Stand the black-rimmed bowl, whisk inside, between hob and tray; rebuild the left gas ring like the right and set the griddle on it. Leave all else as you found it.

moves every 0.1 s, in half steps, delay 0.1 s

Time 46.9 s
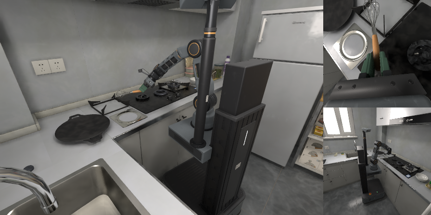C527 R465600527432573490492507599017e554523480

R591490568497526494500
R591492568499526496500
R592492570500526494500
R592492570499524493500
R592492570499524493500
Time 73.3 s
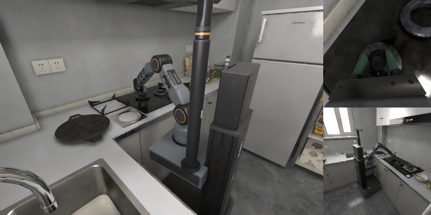C527 R458620567505567574600500492043e500540472

R495464477503482494500
R490480466504472493500
R487492457503466492500
R487498454502464490500
R487500454502462490500
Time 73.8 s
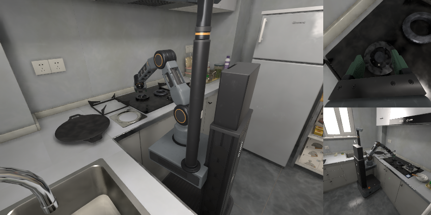C527 R455613559493565576599495514074e505533465

R487500451502462493500
R487500451499462493500
R487500451499462493500
R489500453499464493500
R489502453497464494500
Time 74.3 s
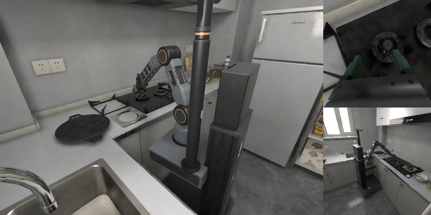C527 R452613546472566570587488547074e511529458

R487500454496462498500
R487500454493462501500
R489502453493462501500
R489502453494462503500
R489500453496462504500
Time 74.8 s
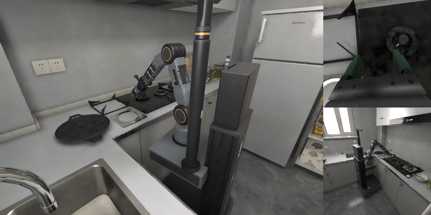C527 R449613534452569553566489574074e515526453

R489500453498462504500
R489500450500460500500
R488500449500460497500
R489500447500462497500
R489502447499462496500
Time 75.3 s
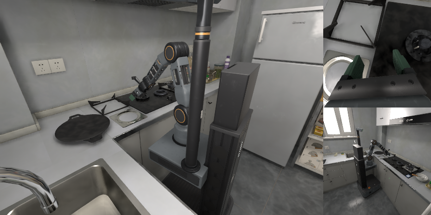C527 R446613520436570532537491593074e518525451

R490500449499462496500
R490500449499462496500
R490500449499462496500
R492502450499462496500
R493500452499462496500
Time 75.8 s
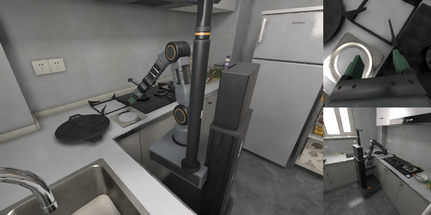C527 R443613507432572509503491600074e519524449

R493500452497460494500
R493500452497462494500
R495502453497462494500
R495502453499462493500
R496500455499462493500
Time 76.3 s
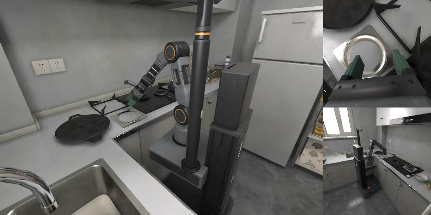C527 R442613494437576484468493594074e517524450

R496500455497462491500
R497500456497462491500
R496500460499464490500
R497500465499468493500
R498500472500474494500
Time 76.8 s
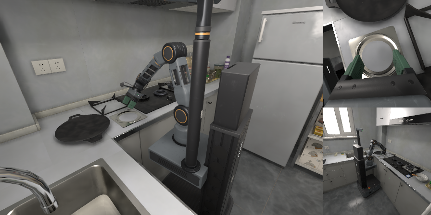C527 R441613483452580464438498579074e514525450

R501500483499484496500
hold
hold
B499500500
B490500500
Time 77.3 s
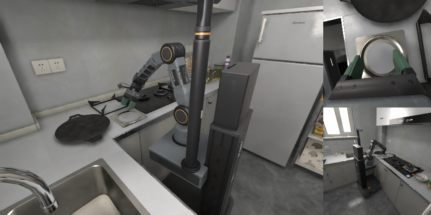C527 R441613480458581459431500572074e513526450

R500500500 B475500500
B462500504
B459499510
B466499510
B482499509
